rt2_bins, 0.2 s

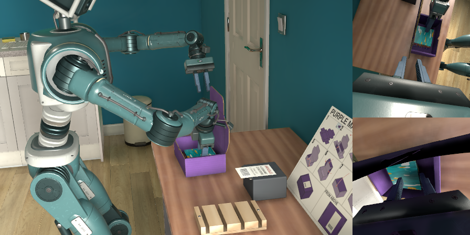R 463 -31 824, -1 40 -91, 3 -91 -40, 44. L 518 191 997, 5 -50 -86, -100 -5 -3, 26. Base. Camera 152 -1653 1520, 13 94 -32, 99 -15 -5

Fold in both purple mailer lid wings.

0 126 120 153 132 120 139 152 128 128 128 128 128 128 195 128 128 128
